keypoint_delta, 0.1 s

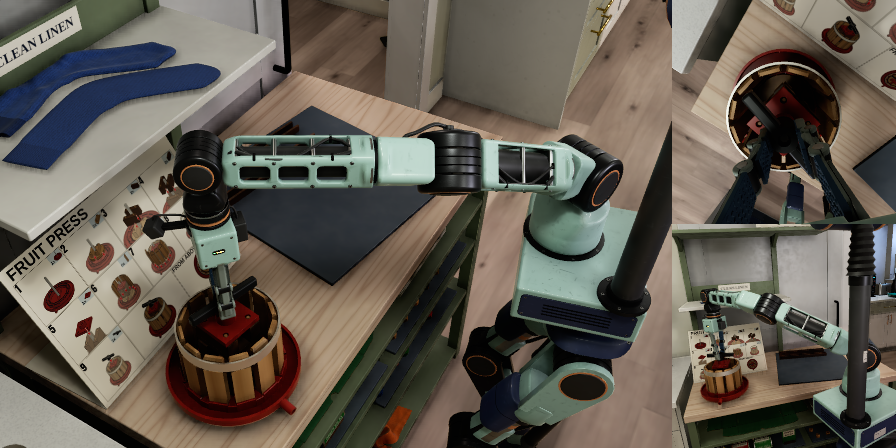R -184 904 792, 1 100 0, -35 0 94, 29. Base. Camera 1108, 0 68 73, 100 0 0

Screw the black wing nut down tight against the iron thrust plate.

R500500500489500526511500472 B500500500
